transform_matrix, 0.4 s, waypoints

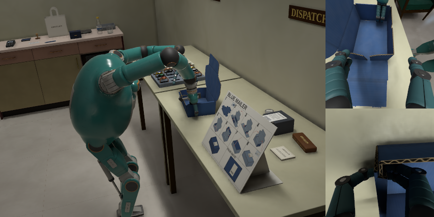R 496 -135 13, 10 3 -99, 2 100 3, 4, tips 0 -10 129, 12 11 129, -12 11 130. L 495 145 125, -2 -71 -71, -100 2 0, 126, tips 0 76 145, 12 -74 146, -12 -73 147. Base. Camera 137 -1888 879, 9 91 -41, 99 -13 -9
right matrix: -0.995 0.023 0.099 0.496 0.026 0.999 0.030 -0.135 -0.098 0.032 -0.995 0.013; gripper: 0.004; thumb: 0.000 -0.010 0.129; index: 0.012 0.011 0.129; middle: -0.012 0.011 0.130
left matrix: -0.017 -1.000 -0.015 0.495 -0.706 0.023 -0.707 0.145 0.708 -0.001 -0.707 0.125; gripper: 0.126; thumb: 0.000 0.076 0.145; index: 0.012 -0.074 0.146; middle: -0.012 -0.073 0.147
base: 0.000 0.000 0.000

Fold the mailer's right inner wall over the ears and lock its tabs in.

right matrix: -0.995 0.023 0.099 0.496 0.026 0.999 0.030 -0.135 -0.098 0.033 -0.995 0.013; gripper: 0.000; thumb: 0.000 0.006 0.116; index: 0.012 -0.001 0.122; middle: -0.012 -0.003 0.121
left matrix: -0.267 -0.963 -0.044 0.498 -0.721 0.229 -0.654 0.139 0.640 -0.143 -0.755 0.133; gripper: 0.103; thumb: 0.000 0.060 0.146; index: 0.012 -0.057 0.146; middle: -0.012 -0.058 0.147
